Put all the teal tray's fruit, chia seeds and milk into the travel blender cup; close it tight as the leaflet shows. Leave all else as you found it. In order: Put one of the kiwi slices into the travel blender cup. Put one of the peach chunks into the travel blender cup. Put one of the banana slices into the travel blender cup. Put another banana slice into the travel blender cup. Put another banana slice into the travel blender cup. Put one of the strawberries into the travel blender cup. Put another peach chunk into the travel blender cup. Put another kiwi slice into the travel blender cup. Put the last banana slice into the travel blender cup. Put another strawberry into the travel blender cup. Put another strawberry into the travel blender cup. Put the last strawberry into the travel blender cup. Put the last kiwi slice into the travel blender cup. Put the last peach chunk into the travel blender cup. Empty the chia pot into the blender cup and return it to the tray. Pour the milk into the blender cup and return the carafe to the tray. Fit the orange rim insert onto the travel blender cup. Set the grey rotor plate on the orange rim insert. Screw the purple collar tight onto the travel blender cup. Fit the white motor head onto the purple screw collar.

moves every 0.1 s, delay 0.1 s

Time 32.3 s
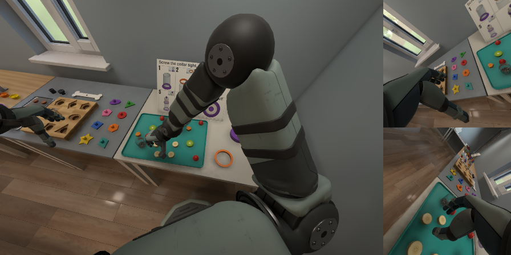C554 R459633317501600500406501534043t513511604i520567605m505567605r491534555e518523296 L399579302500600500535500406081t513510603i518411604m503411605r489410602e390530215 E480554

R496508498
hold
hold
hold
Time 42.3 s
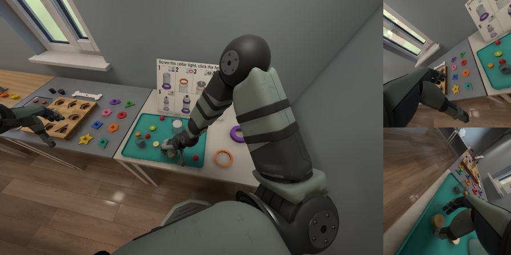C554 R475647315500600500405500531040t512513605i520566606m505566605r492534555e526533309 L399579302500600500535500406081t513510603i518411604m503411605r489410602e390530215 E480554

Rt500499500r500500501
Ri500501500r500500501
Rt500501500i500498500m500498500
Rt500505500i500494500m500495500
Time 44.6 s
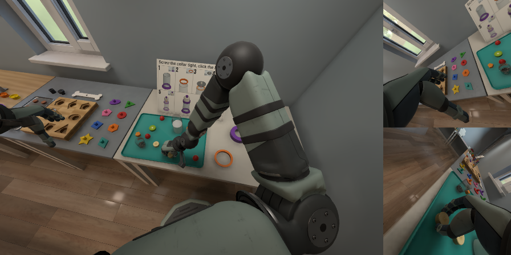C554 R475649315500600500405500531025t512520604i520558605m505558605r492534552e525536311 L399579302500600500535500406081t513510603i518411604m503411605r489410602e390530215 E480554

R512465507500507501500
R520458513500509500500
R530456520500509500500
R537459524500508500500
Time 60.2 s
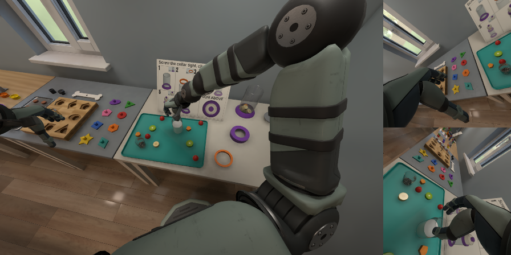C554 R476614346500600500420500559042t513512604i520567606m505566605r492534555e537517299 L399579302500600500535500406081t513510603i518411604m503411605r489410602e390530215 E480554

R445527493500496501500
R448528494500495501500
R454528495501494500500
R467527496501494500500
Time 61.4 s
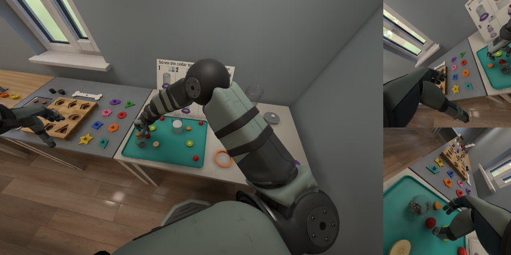C554 R440636342500600500411500546042t513512604i520567606m505566605r492534555e509541305 L399579302500600500535500406081t513510603i518411604m503411605r489410602e390530215 E480554

R503499501
hold
hold
hold
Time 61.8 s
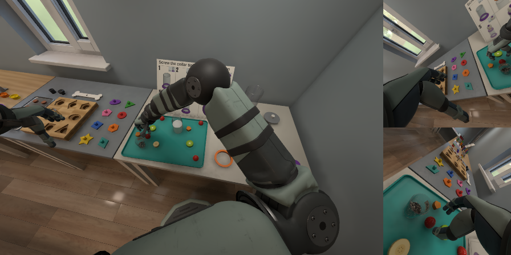C554 R441636342500600500411500546042t513512604i520567606m505566605r492534555e509541305 L399579302500600500535500406081t513510603i518411604m503411605r489410602e390530215 E480554

R501514500
R501528500t500502500i500498500m500498500e497524511
R500530499t500504500e497526511
R501523500t500501500m500499500e497520507
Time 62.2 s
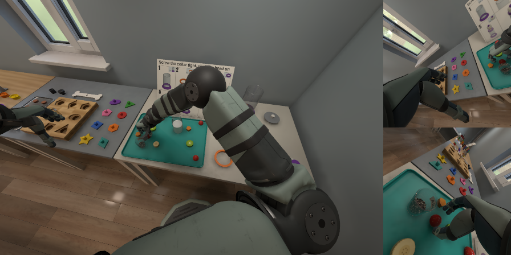C554 R441644342500600500411500546041t513513605i520566606m505566605r492534555e509545307 L399579302500600500535500406081t513510603i518411604m503411605r489410602e390530215 E480554

R502513499t500501500
hold
hold
Rt500501500i500497500m500498500
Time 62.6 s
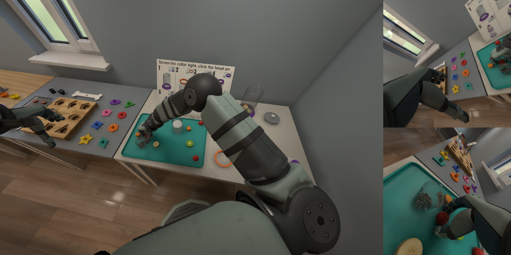C554 R441649342500600500411500546038t513514605i520565606m505565605r492534555e508551309 L399579301500600500535500406081t513510603i518411604m503411605r489410602e390530215 E480554

Rt500505500i500494500m500495500
Rt500508500m500491500
Ri500494500m500495500
Ri500494500m500495500
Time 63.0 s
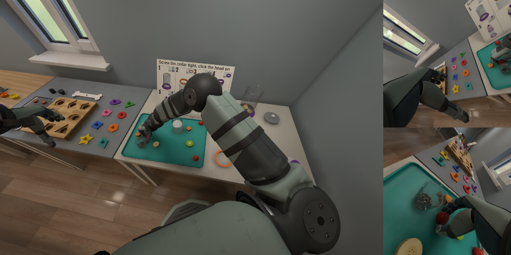C554 R441649342500600500411500546028t513519605i520560606m505559605r492534555e508550309 L399579302500600500535500406081t513510603i518411604m503411605r489410602e390530215 E480554

Rt499500500i500498500m500499500
Rt500505499i499497499m500497499r500500499
Rr500500497
Rt501508498i500496499m500496499
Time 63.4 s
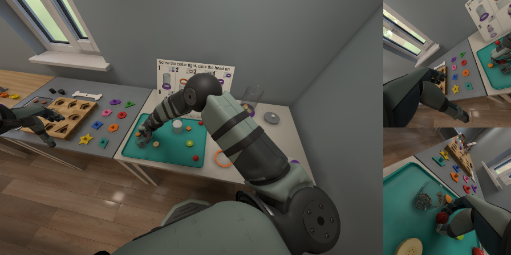C554 R441649342500600500411500546025t513520605i520558606m505557605r492534555e508550309 L399579302500600500535500406081t513510603i518411604m503411605r489410602e390530215 E480554

hold
Rr500500498
Rt500506499r500500498
hold
R501497500
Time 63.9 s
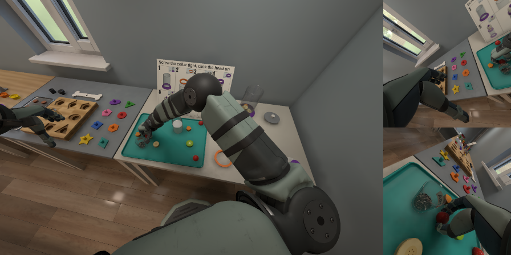C554 R441649342500600500411500546023t513521604i520557606m506556605r492534551e508550309 L399579302500600500535500406081t513510603i518411604m503411605r489410602e390530215 E480554

R502488500501502500500r500501499
R505476502501503500500
R514462506500505500500
R525453512499506500500
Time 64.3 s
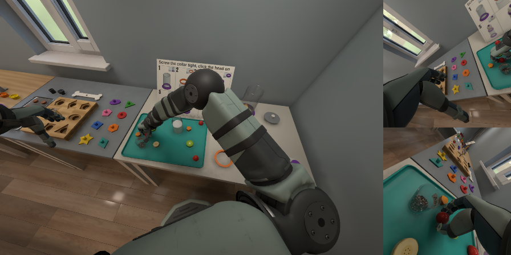C554 R441644343500600501412500548023t513521604i520557605m506556605r492535550e509546308 L399579301500600500535500406081t513510603i518411604m503411605r489410602e390530215 E480554

R536452518500506500500
R543456523500506500500
R546461525500506500500
R549464527500505500500
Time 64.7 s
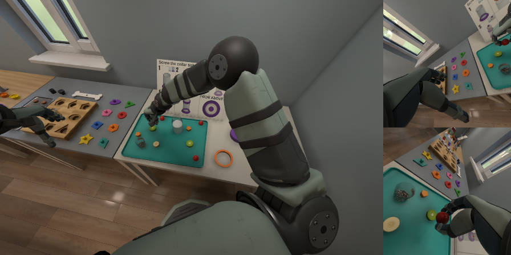C554 R455624351500600501417500556023t513521604i520557605m506556605r492535550e522530306 L399579302500600500535500406081t513510603i518411604m503411605r489410602e390530215 E480554

R550467527500505500500
R551469527500505500500
R553470527500505500500
R554472526500505500500t502506499i499497499
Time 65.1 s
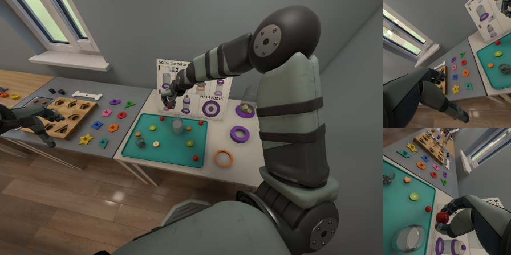C554 R477609363500600501422500563023t513521604i520557605m506556605r492535550e538522304 L399579302500600500535500406081t513510603i518411604m503411605r489410602e390530215 E480554

R556474525500506500500
R557478524500506500500
R559481522500506500500
R560484520500506500500
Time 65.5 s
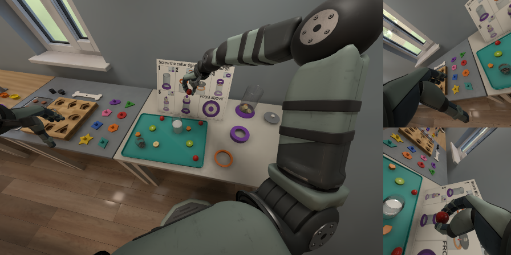C554 R502598375500600500428499569022t514521604i520557605m506556605r492535550e553519302 L399579302500600500535500406081t513510603i518411604m503411605r489410602e390530215 E480554

R562488518500506500500
R563492516500507499500
R565495515500507499500
R564499512500506500500t499506499e529511500
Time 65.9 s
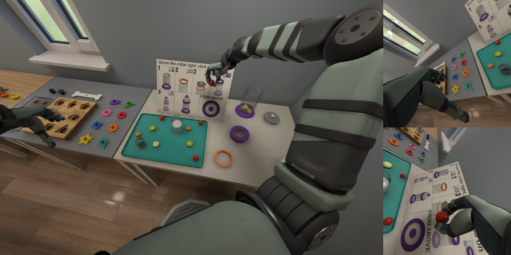C554 R529592383500600500435500576022t514521604i520557605m506555605r492535550e566520300 L399579302500600500535500406081t513510603i518411604m503411605r489410602e389530215 E480554

R565503510500505500500
R566506509500505500500
R564509508501505500500
R562513507501505500500
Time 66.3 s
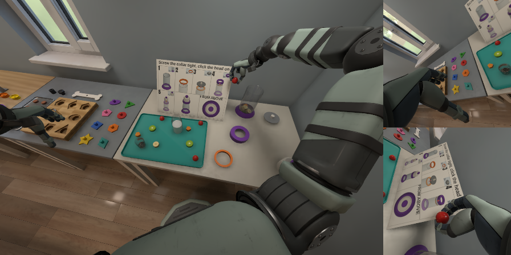C554 R558594388499600500442500581022t513521605i520557605m505556605r492535550e579525300 L399579302500600500535500406081t513510603i518411604m503411605r489410602e389530215 E480554

R557518507500506499500
R549522506500507499500
R532523503500506500500
R515520501500505500500
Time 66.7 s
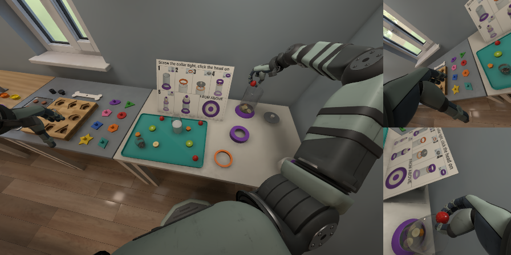C554 R583602392500600500450500586022t513521605i520557605m505556605r492535550e587535302 L399579302500600500535500406081t513510603i518411604m503411605r489410602e389530215 E480554

R505512500
hold
hold
hold
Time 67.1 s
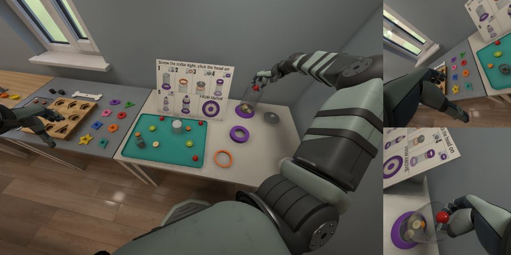C554 R588608392500600500453500588022t513521605i520557605m505556605r492535550e589538304 L399579302500600500535500406081t513510603i518411604m503411605r489410602e389530215 E480554

hold
hold
R498499498
R497498497
R498498498
